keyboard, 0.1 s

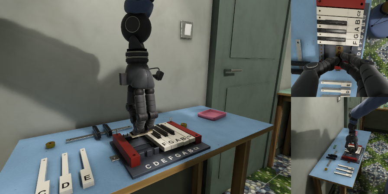R -21 166 406, 1 100 0, 48 0 -88, 1, tips 0 -12 175, 15 11 178, -15 12 177. Base. Camera 1047, 0 20 98, 100 1 0

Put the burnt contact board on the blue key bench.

> d5 r4 w11 x1 thumb 0 1 0
